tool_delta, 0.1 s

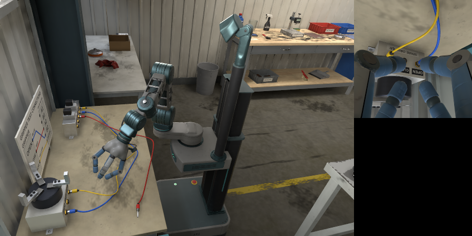R -257 783 715, -48 76 -44, 9 -46 -88, 34, tips 0 -27 158, 27 0 157, 0 26 157, -26 0 157. Base. Camera 928, 4 56 83, 100 -7 0

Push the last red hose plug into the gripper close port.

R529496482490515480501t500500500i499500500m500500500r500500500 B500500500
